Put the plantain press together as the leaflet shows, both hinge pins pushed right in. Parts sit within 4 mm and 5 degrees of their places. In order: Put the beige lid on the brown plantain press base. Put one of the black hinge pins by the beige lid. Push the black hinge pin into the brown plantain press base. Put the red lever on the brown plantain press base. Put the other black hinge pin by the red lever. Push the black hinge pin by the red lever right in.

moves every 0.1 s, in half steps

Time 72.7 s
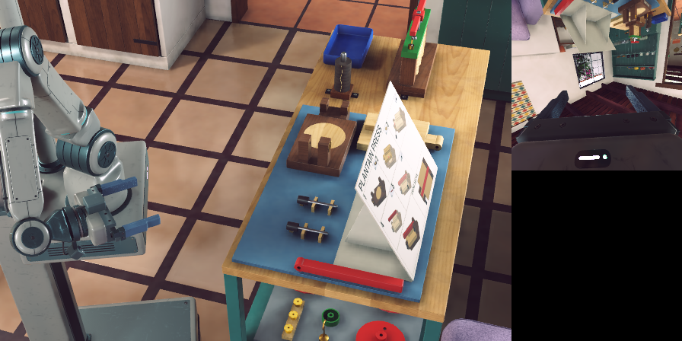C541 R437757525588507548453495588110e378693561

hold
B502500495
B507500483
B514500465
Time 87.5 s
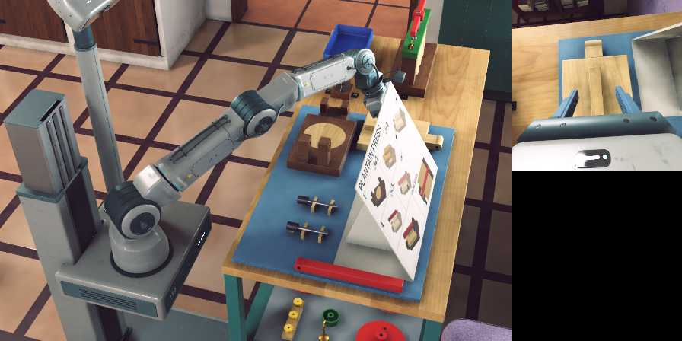C541 R590835674550585483468500405070e488789634

R505520497
hold
hold
R498498501500500500460
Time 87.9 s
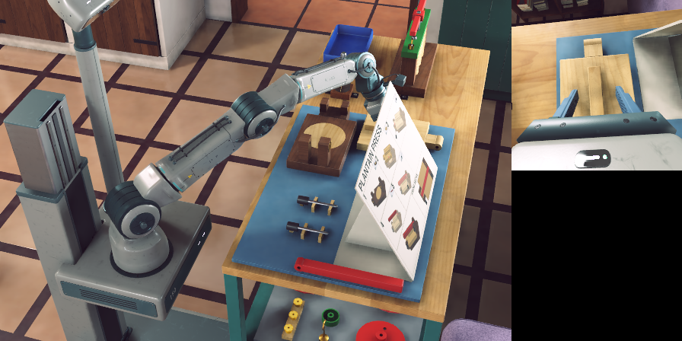C541 R590837674550585483468500405070e489790634

R498500501500500500460
R500500500500500500460
R500500500500500500469
hold
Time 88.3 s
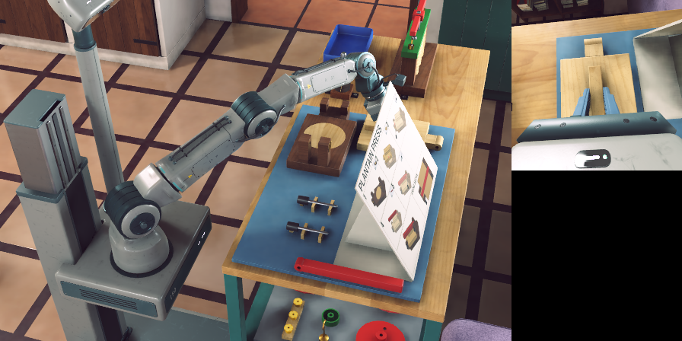C541 R590837674550585483468500405024e489790634

hold
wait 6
R498480501
R498458501500494500500
R499426498502482499500
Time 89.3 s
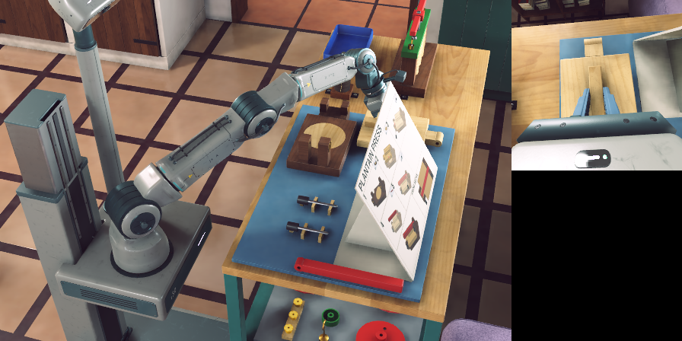C541 R590833675550585484471499404024e488789634

R496408497502472499500
R487420502502464499500
R479446508499462498500
R472470512499462498500
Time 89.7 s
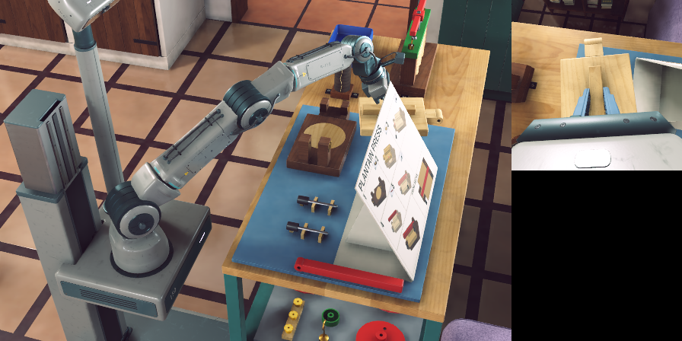C541 R587819676553585498496500400024e485776627

R466482517500462500500
R463490519501462502500
R462490517500462500500
R458492515500462500500
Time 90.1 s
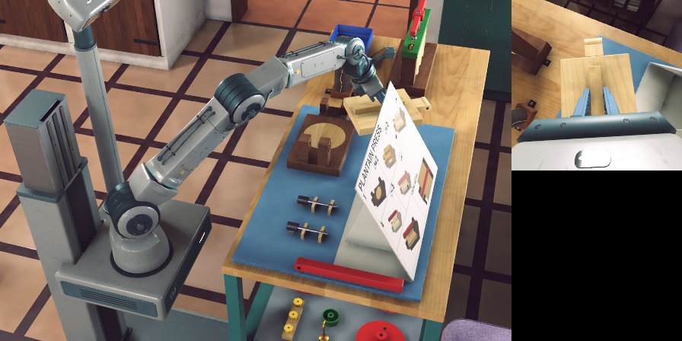C541 R581818679552585510520500402024e481766619

R455494514500460500500
R454494512500460500500
R454494510500462500500
R451494509500462500500
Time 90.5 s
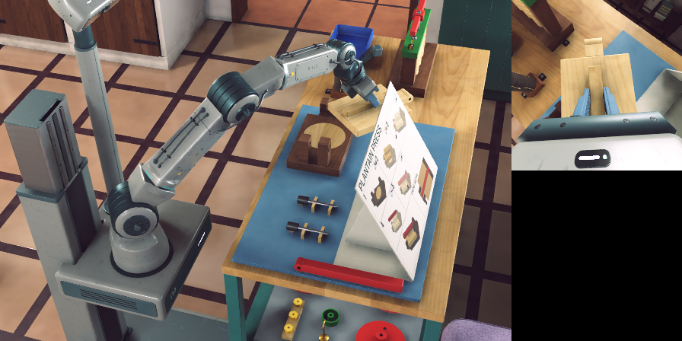C541 R571817682546585526550499413024e478759611

R447494507500462500500e495480451
R445494503501462502500e496482448
R444494500503462501500
R441494494500462500500
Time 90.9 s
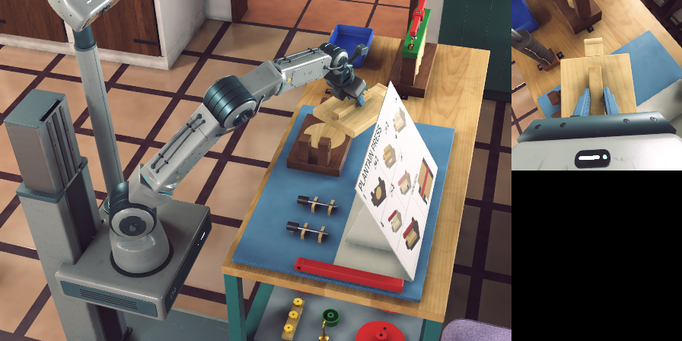C541 R559817683536585538572500431024e477755601

R439496491500462500500
R437496487500462500500
R435498482500462500500
R437502478500462500500
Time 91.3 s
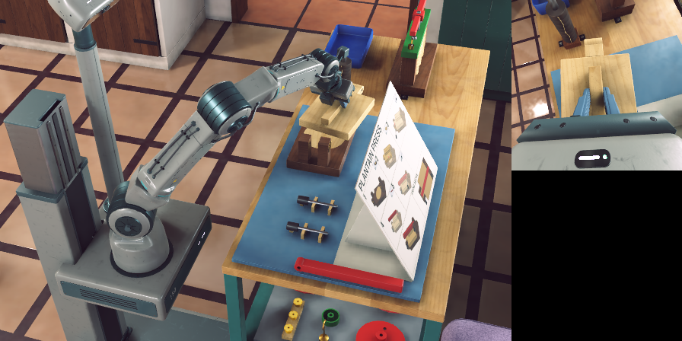C541 R546817680525585546588500453024e474751591

R446504478500466500500
R464508482500474500500
R478506489500484500500
R490504494501492502500
